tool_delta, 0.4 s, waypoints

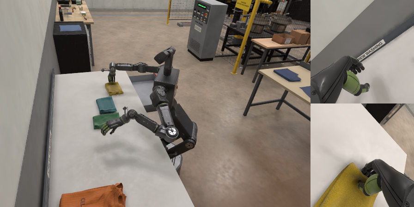R -376 1161 1938, 14 94 -30, -41 33 85, 15, tips 16 37 121, 21 65 124, 4 70 124, -13 69 122, -28 71 109. L -255 1041 1083, -39 91 -15, 84 42 33, 43, tips 15 -18 124, 21 -76 125, 4 -76 125, -12 -76 121, -28 -79 109. Base. Camera 2001, 5 58 81, 100 -8 0

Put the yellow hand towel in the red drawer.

R500496502504500500485t500510497i500491498m500494499r500495500l500494500 L500500500500500500501t500500500i500501500r500501500l501500500 B500500500
